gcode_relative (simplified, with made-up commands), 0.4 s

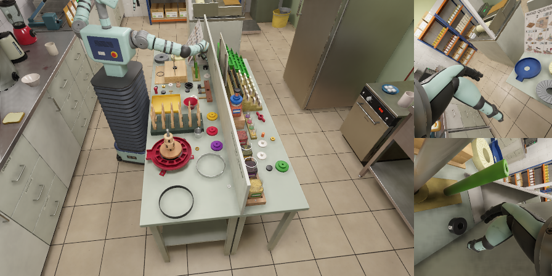R 444 -615 95, 13 -36 -92, 78 61 -13, 56, tips 13 5 105, 18 74 106, 3 74 105. L 510 -16 478, 0 0 -100, -100 0 0, 81, tips 13 10 103, 18 -89 104, 3 -90 105. Base. Camera -1514 -977 1221, 66 12 -74, 18 -98 0

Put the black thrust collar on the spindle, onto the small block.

T1 G91 G1 X0.4 Y0.4 Z-31.1 A0.0 B0.0 C0.0 S56.7
